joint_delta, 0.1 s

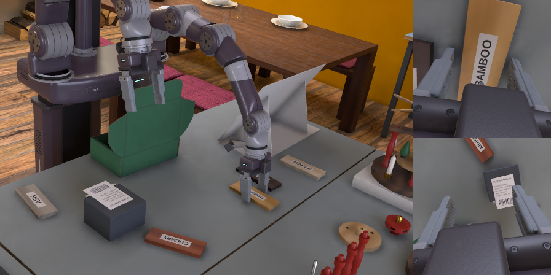R joints 0 6 16 100 -1 40 1, 487 -191 344, 31 -1 -95, 0 -100 1, 79. L joints -3 69 14 57 -2 31 6, 608 160 16, 16 1 -99, 3 -100 0, 73. Torso joints 777. Base. Camera 1347 -945 845, -58 68 -45, 71 69 12

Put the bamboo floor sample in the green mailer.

L500502499498500503500473 B500500500
